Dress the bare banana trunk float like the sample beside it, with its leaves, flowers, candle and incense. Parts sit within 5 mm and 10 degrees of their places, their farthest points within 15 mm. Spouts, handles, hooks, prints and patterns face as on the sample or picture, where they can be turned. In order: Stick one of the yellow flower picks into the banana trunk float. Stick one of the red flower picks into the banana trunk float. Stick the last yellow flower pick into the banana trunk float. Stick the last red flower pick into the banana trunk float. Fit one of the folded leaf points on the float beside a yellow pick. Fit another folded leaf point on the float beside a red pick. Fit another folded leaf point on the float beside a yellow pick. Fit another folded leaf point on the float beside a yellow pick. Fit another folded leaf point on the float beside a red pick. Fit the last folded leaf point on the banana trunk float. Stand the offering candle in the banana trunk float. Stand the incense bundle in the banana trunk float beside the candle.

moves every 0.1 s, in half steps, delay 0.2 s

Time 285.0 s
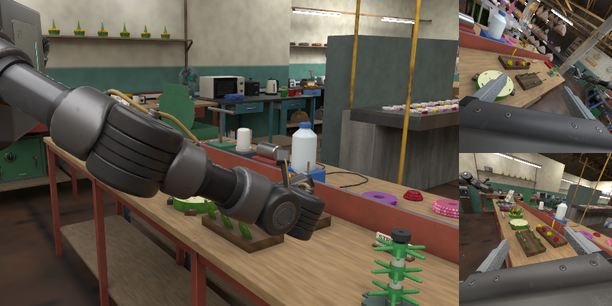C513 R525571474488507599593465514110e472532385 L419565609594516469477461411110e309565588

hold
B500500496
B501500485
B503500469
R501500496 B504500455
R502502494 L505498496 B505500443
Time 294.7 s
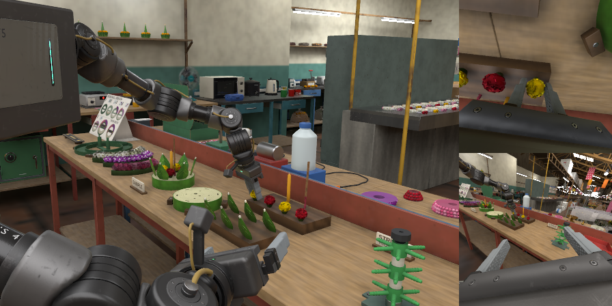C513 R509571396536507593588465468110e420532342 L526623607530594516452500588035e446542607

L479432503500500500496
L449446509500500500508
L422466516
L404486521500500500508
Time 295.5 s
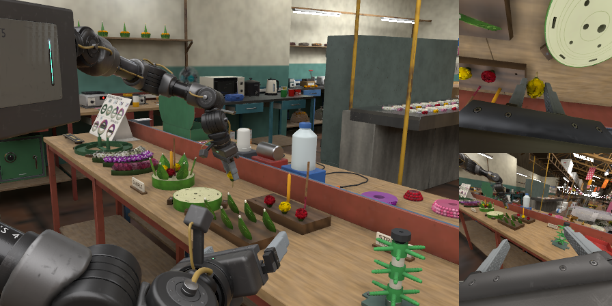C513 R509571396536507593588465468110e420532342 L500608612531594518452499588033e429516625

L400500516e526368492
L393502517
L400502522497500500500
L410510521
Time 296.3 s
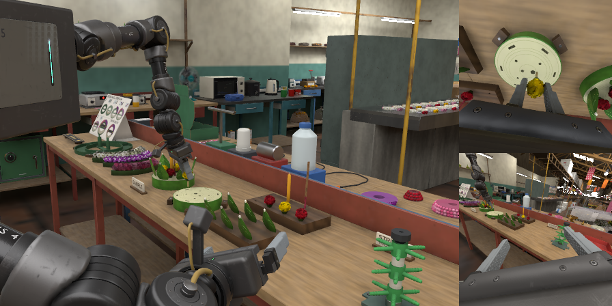C513 R509571396536507593588465468110e420532342 L463612619530594516452500588033e433486625

hold
hold
hold
hold
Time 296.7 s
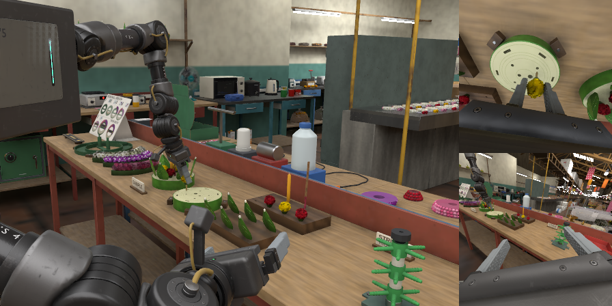C513 R509571396536507593588465468110e420532342 L463615619530594516452500588033e433488626

hold
L501500499
hold
hold
hold
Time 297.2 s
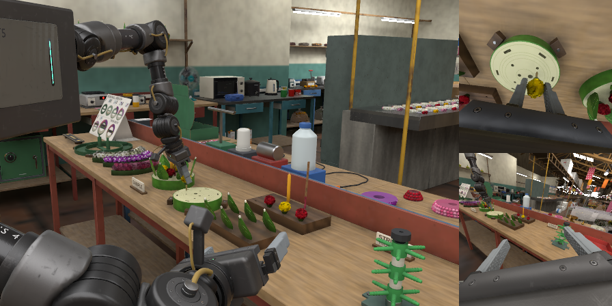C513 R509571396536507593588465468110e420532342 L463615619530594516452500588033e433488626

L499508499
L497518500
L497522500
L500520500
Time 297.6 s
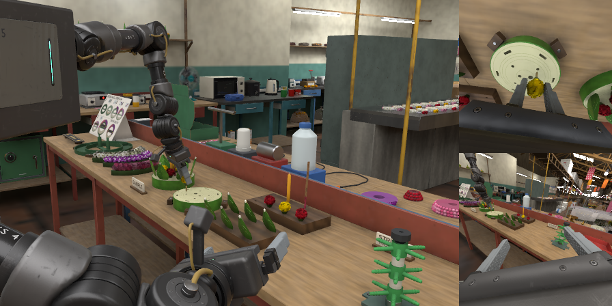C513 R509571396536507593588465468110e420532342 L463616619530594516452500588033e432490626

L500524500
L500528500
L499532499
L500532500
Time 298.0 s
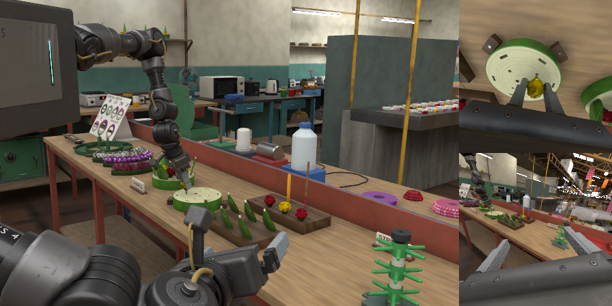C513 R509571395536507593588465468110e420532342 L463621619530594516452500588033e430495627

L500522500
hold
L499504499
L499500499
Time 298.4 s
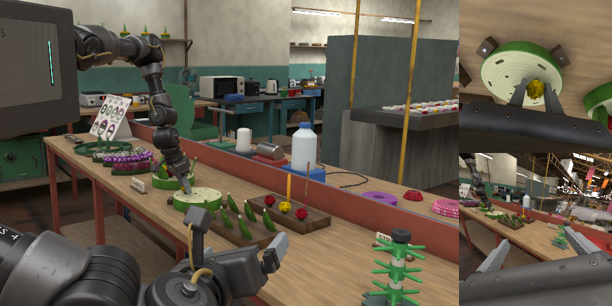C513 R509571395536507593588465468110e420532342 L463624619531594517452500588033e429499627

L499498499499500501508
hold
hold
hold
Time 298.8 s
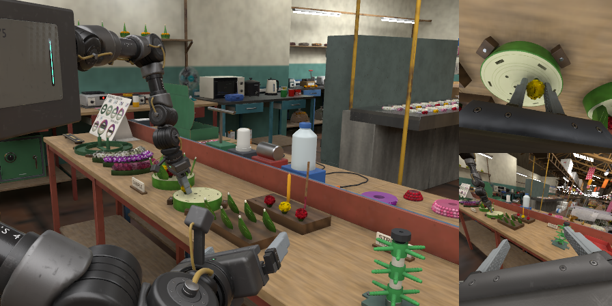C513 R509571396536507593588465468110e420532342 L463624619530594516452500588033e429499627

hold
hold
L500498500500500500516
hold
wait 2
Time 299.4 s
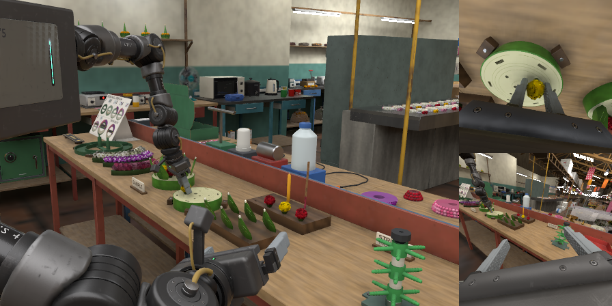C513 R509571396536507593588465468110e420532342 L463624619530594516452500588034e429499627

hold
hold
L500492500
L499478499
L503456497
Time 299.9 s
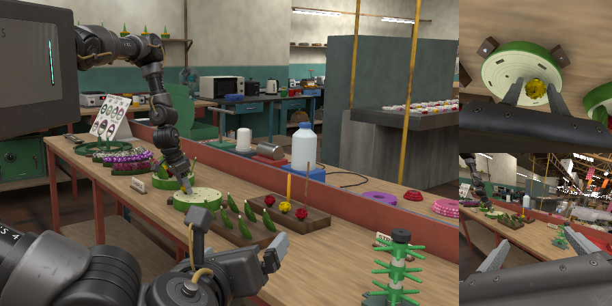C513 R509571396536507593588465468110e420532342 L463624619530594516452500588048e429498627

L509434497500502500500
L530436488501510501500
L563458474500520503500e516468491
L589482466499526501500e509510497
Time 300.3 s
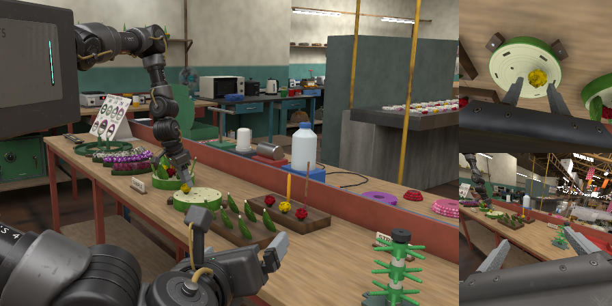C513 R509571396536507593588465468110e420532342 L464613618530594516454500589048e433486625

L596496465499528501500
L596500465500528503500
L599500465500528503500
L597498467500526500500
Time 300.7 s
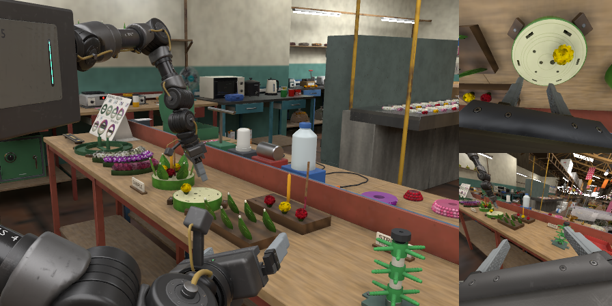C513 R509571396536507593588465468110e420532342 L483610611531595510472500596048e433493626

L595498467500526500500
L596500463500528500500
L596502460500528500500
L596502463501528499500
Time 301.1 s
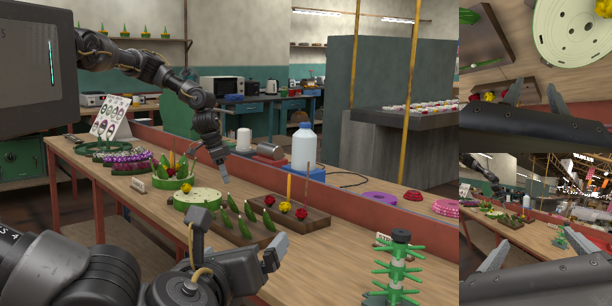C513 R509571396536507593588465468110e420532342 L504609604532595502492501600048e431523623

L598498461500528497500
L593498462500528497500
L588500465502526496500
L567506476502520496500
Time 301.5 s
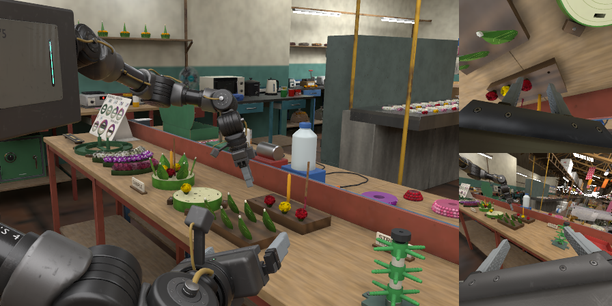C513 R510571396536507593588465468110e420532342 L525610595532594495513501599048e446536611

L539518489501510499500
L516520496501504499500
L503510500
hold
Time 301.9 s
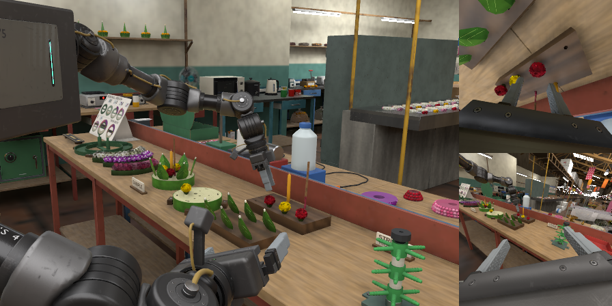C513 R510571395536507593588465468110e420532342 L538612590532594491525500597048e455538603

hold
hold
L500512500
L500526500500500500497
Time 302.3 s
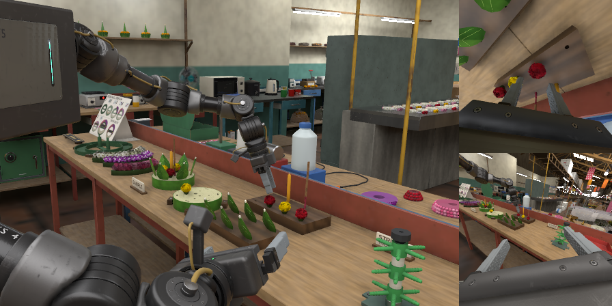C513 R509571396536507593588465468110e420532342 L538613591533594491526500597048e455538603

L499540501
L500546503
L500542500500498500497
L500530500
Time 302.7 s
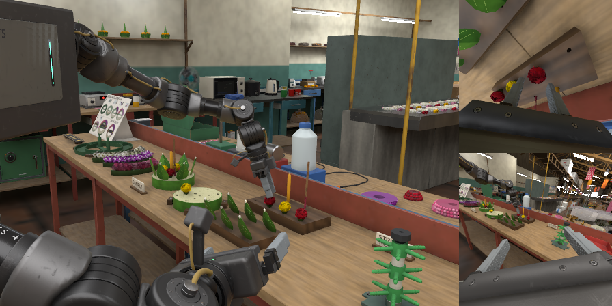C513 R509571396536507593588465468110e420532342 L537620591533594491526500597045e455542600

L500516500500500500497
hold
L499502499500500500497
L500502500
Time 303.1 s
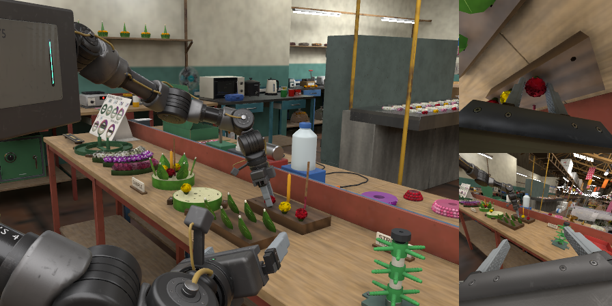C513 R509571395536507593588465468110e420532342 L538625591533594491525500597040e456543599

hold
L500502500500500500497
L500502500500500500496
L500500500500500500508
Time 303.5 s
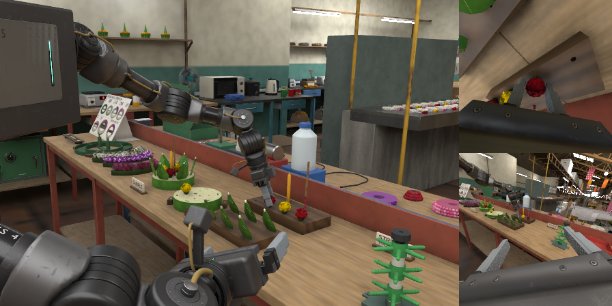C513 R509571396536507593588465468110e420532342 L538625591533594491525500597038e455543599

L500486500500500500508
L500468500
L496442501
L489426502
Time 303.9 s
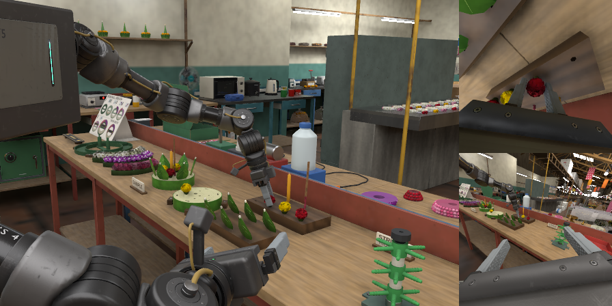C513 R509571396536507593588465468110e420532342 L538623591533594492525500597035e455542600

L460438510
L429458517500500500508e441462563
L409480522
L397496525
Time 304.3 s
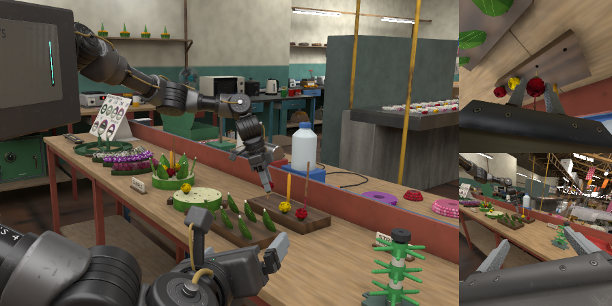C513 R510571395536507593588465468110e420532342 L532610592533594492525499597035e447535610

L394502524
L396500523e438398557
L396500523e463360545
R500500497 L397500519
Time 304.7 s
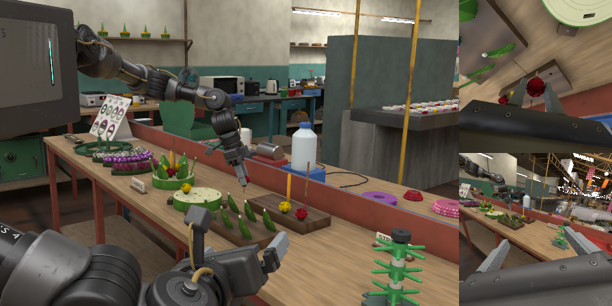C513 R509571396536507593588465468110e420532342 L510609598534594492525499597034e431519624

L397500519499502501500
L397502522
R501500501 L404506523
L416514524
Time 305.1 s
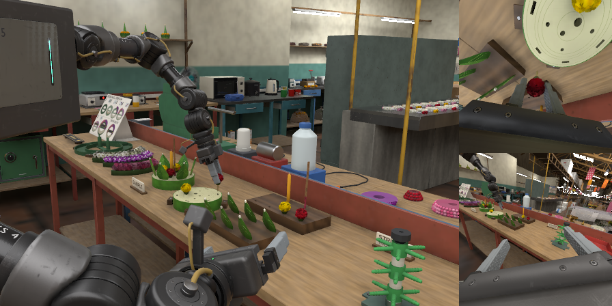C513 R509571395536507593588465468110e420532342 L487609602533594492526499597034e433490625

L446526515
L477530508
L496522501
hold
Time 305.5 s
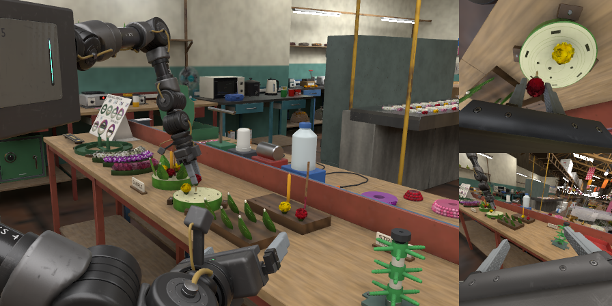C513 R509571396536507593588465468110e420532342 L472613606533594491526500597034e433488625

hold
hold
hold
hold
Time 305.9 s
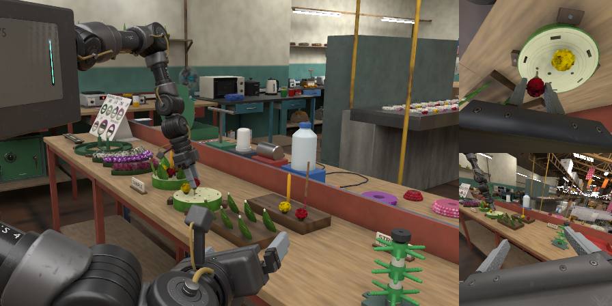C513 R510571396536507593588465468110e420532342 L472615606533594491526500597034e433490626

L501508501500500500508
L500518500
L500520500
L500520500
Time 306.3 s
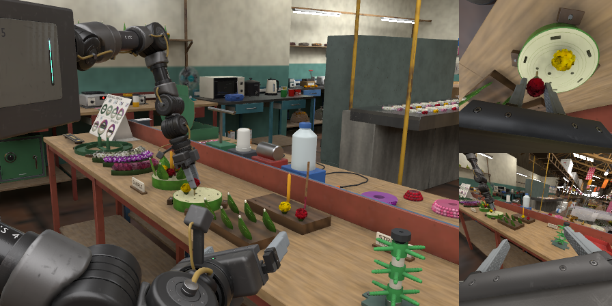C513 R509571396536507593588465468110e420532342 L472616606533594491526500597034e432492626

L500524500
L499530501500498500508
L499532501
L499532501
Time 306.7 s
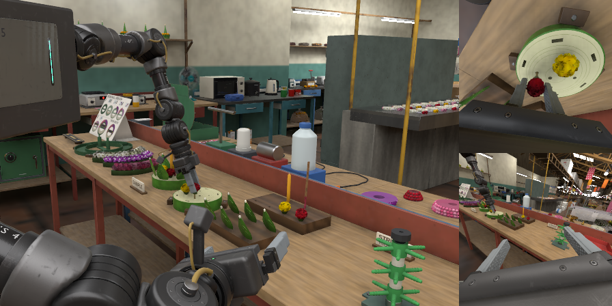C513 R509571396536507593588465468110e420532342 L472620606533594491525500597033e430497627

L499522501
hold
L499506501
L499500501
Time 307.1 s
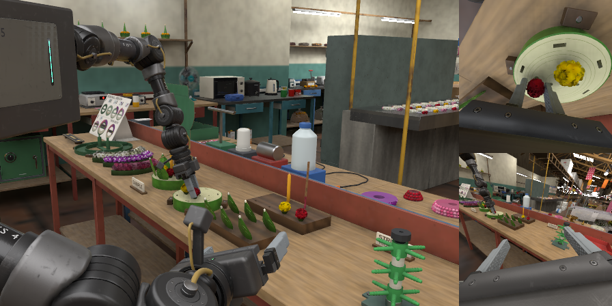C513 R509571396536507593588465468110e420532342 L472624606534594491525500597033e429501627

R501500501 L499500501500502500508
hold
L499500501500500500500
hold
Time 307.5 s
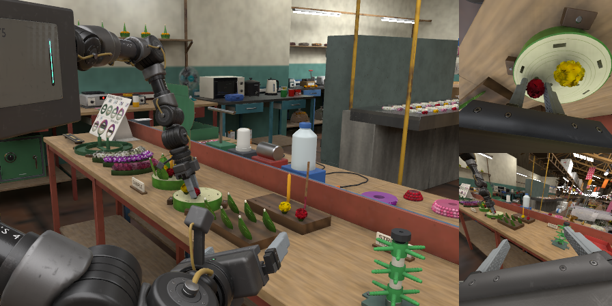C513 R510571396536507593588465468110e420532342 L472624606534594491526500597033e429501627

hold
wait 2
L500500500501500501516
hold
hold
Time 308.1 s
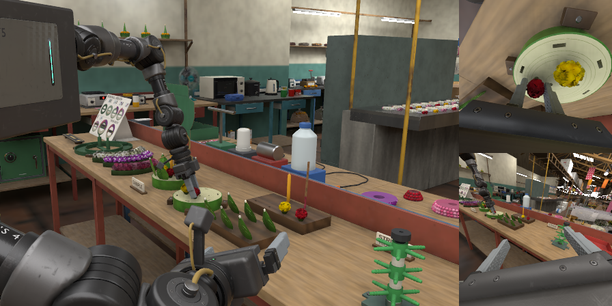C513 R509571396536507593588465468110e420532342 L472624606533594491525500597032e429501627

hold
L500496500
L500484500
L500466500
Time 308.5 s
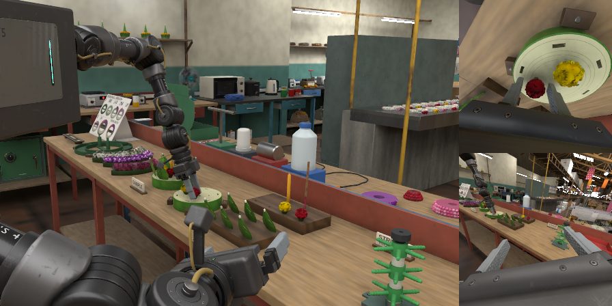C513 R509571396536507593588465468110e420532342 L472624606533594491525500597048e429500627

L507442496500498500500
L519428491500496500500
L550446478500490500500
L581476466499486501500
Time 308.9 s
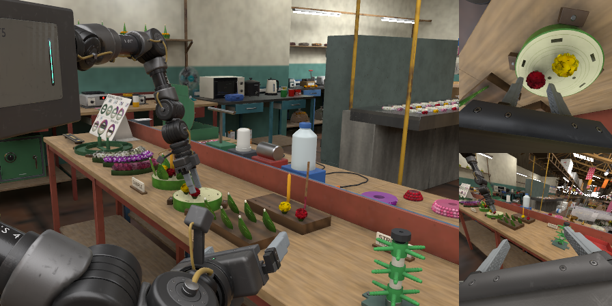C513 R509571396536507593588465468110e420532342 L473615606533594492524500597048e433488626

L596494463499482501500
L597498467501480501500
L597500467501480501500
L595500464500482500500
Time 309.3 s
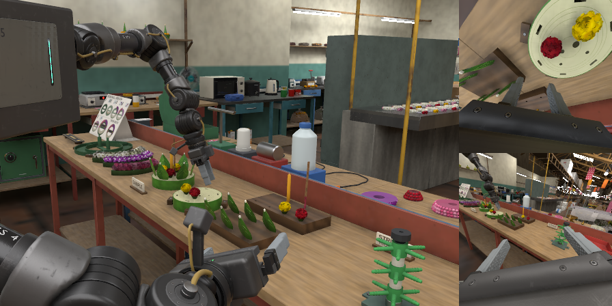C513 R509571395536507593588465468110e420532342 L491609598533594495513500599048e430504627

L595500461500482500500
L598500458501482501500
R500502497 L601500456501482501500
L598500458503482500500
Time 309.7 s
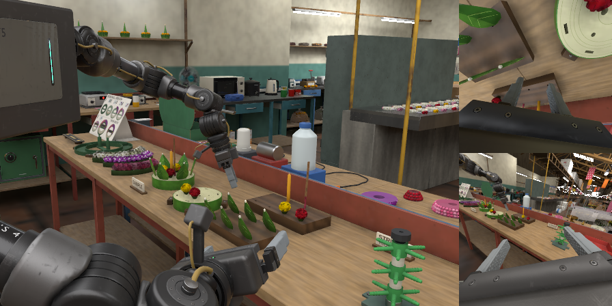C513 R509571396536507593588465468110e420532342 L512609591534594500499501600048e438533617

L596500460501482499500
R499498501 L593500462501482499500
L588502468501482499500
L579504470501484499500
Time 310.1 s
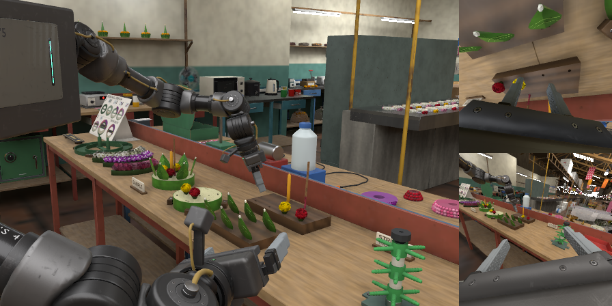C513 R509571396536507593588465468110e420532342 L534609581533594504485501599048e456541599

L555516479501488499500
L526526492
L507520502
hold
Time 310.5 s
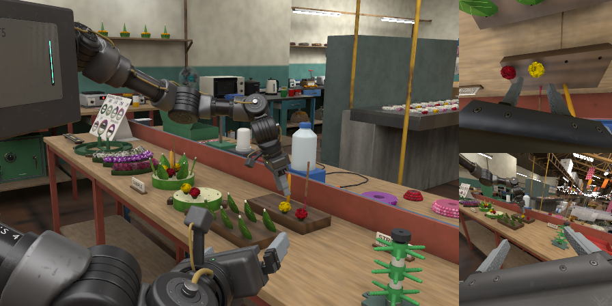C513 R510571395536507593588465468110e420532342 L548611575532594508476500597048e466542588

hold
hold
hold
hold
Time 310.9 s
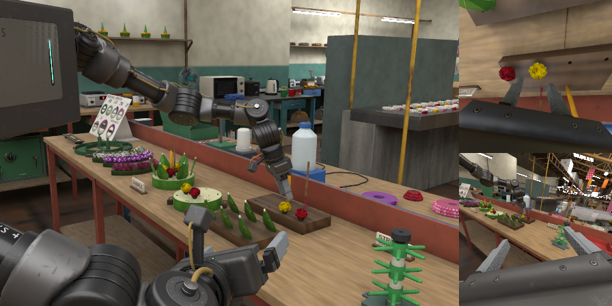C513 R509571396536507593588465468110e420532342 L548613576533594508475500597048e466543587

L500512503
L500526503500498500497
L499540501
L499546501
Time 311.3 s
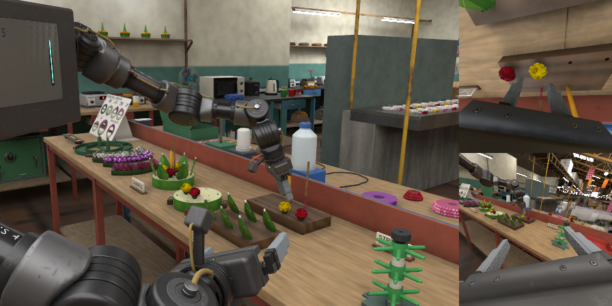C513 R509571396536507593588465468110e420532342 L548615576533594508475500597048e466544587

L500542500
L500532500501500499497
L499516501
L499504501500500500497
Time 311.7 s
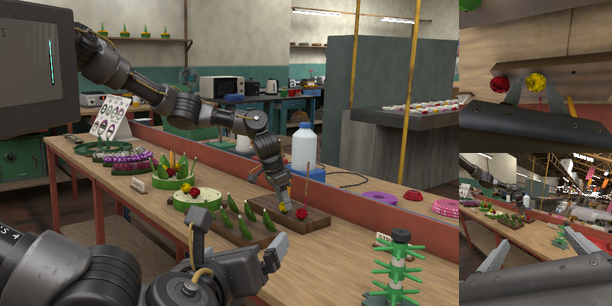C513 R509571396536507593588465468110e420532342 L548624576533594509475500597042e465547584

L500498500
hold
L500500500499500499497
L500500500
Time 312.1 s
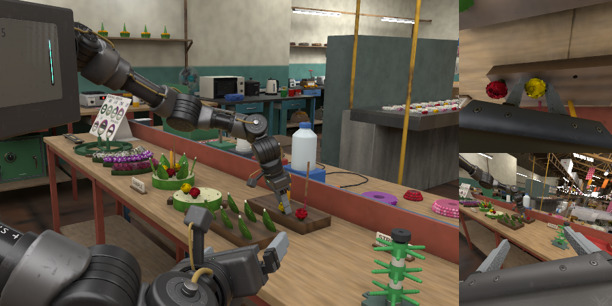C513 R509571396536507593588465468110e420532342 L548625576533594509475500597040e465547584

L500500500500500500500
L500496500500500500497
L500484500
L499466501
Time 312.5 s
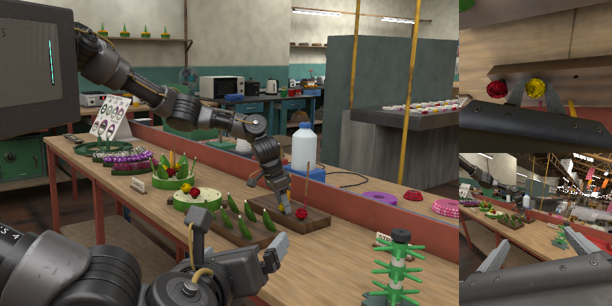C513 R509571396536507593588465468110e420532342 L548625576533594508475500597037e465547584

L499444501
L491430505501500501497
L468438521501500501496
L442458540500500500508e458482564
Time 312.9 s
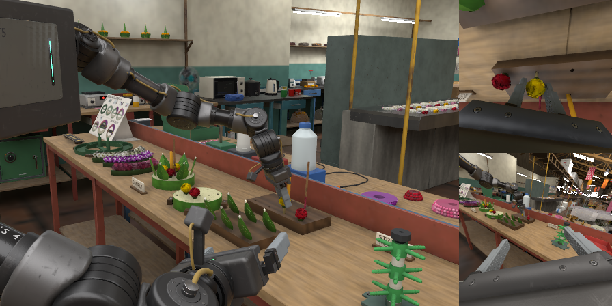C513 R509571396536507593588465468110e420532342 L548616576533594508475500597035e465544588

L424480554
L414494561499500501508
L410502562
L413502562
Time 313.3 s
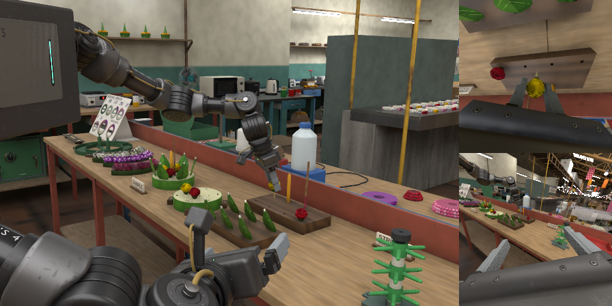C513 R509571396536507593588465468110e420532342 L535608585534594509475500597034e453540603

L414502561
L413500562
L411500560
L413500562e447380557
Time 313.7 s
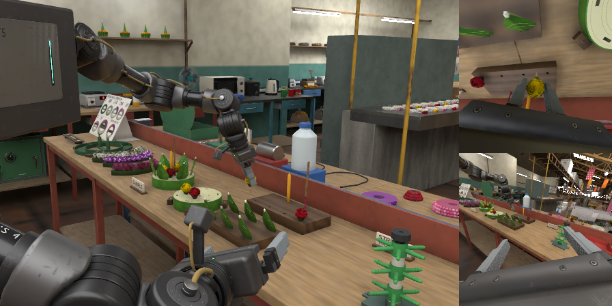C513 R509571396536507593588465468110e420532342 L516609599533594509474500597033e436531618

L414500561e479344542
L414500558e512332516
L414502555
L414500558
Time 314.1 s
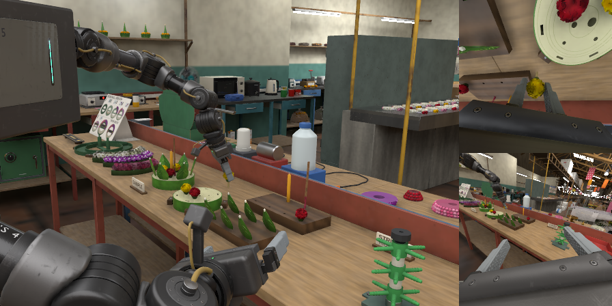C513 R509571396536507593588465468110e420532342 L497609612533594509474500597033e430501627

L423504555
L432514550
L456526535
L481530515
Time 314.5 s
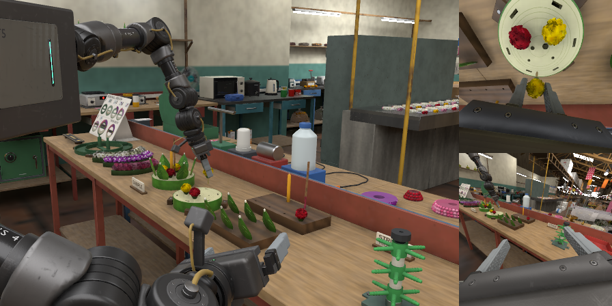C513 R509571395536507593588465468110e420532342 L480610624533594509475500597033e434485625

L497520503
L503506500
hold
hold
